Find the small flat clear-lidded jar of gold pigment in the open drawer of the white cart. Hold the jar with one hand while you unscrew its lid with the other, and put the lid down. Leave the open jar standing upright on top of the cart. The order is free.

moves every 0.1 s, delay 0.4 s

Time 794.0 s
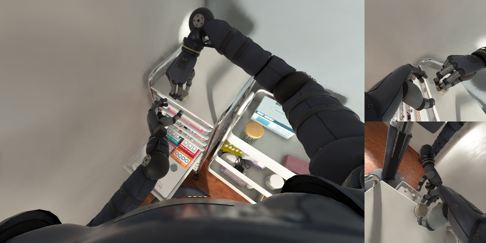C562 R497612343500600500440500420034t515521624i525570626m505570625r490543555l478542551e569579319 L487616330558531576580500440054t515489625i523416626m506424624r490460566l479461560e429626221

Lt500501500m500500495
hold
hold
hold
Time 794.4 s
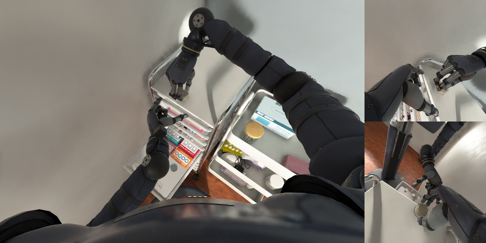C562 R497612343500600500440500420034t515521624i525570626m505570625r490543555l478542551e569579319 L487616330558531576580500440071t515511623i516394624m506456580r490460566l479461560e429626221

Lt500494502i500511502
R500501500 Lt500488502i500517502e497500505
R500503501 L501500501t500489501i500515501e495500508
R500504501 L501500502t500489500i500511500e494500510
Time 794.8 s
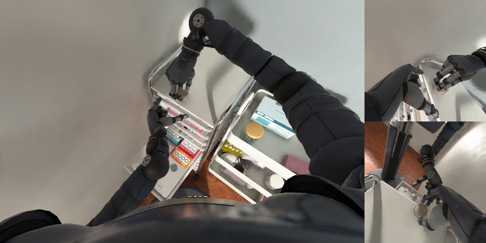C562 R497612343500600500440500420034t515521624i525570626m505570625r490543555l478542551e569579319 L487616330558531576580500439072t515513623i515394624m506456575r490460566l479461560e429626221

R501504500 L501501503t500491500i500504500e495500509
R501504500 L502501502t500490500i500504500e498500506
R500504501 L502500501t500501500i500501500
R500504500 L501500501t500494500i500510500m500500498r500500499l500500499
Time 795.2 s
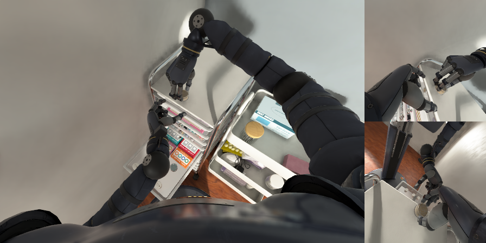C562 R497613344500600500440500420034t515521624i525570626m505570625r490543555l478542551e569579319 L487616330558531576580500440052t515500625i515412626m506456575r490460566l479461560e427626223

R500504499 L501501502t500498500i500503500m500500499r500500501l500499500
R500504500 Lt500498500r500500501
R500504500 L501500501t500498500
R500503500 L502500502
